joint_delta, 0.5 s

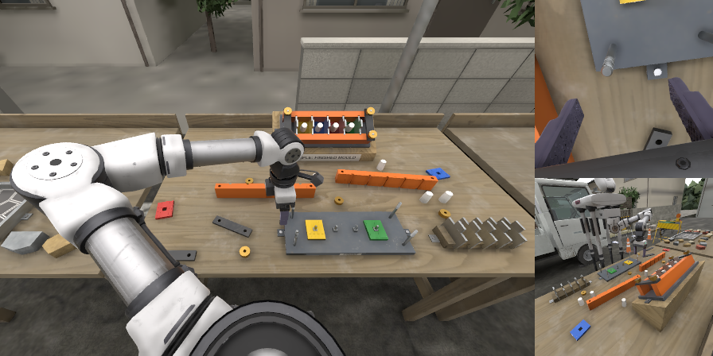R joints -58 106 92 127 78 79 17, 623 -40 73, 0 0 -100, -100 -9 0, 80. Torso joints 598. Base. Head 0 45. Camera 251 0 572, 71 0 -71, 0 -100 0

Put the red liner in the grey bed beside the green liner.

R344488499454502519678500 B500500500
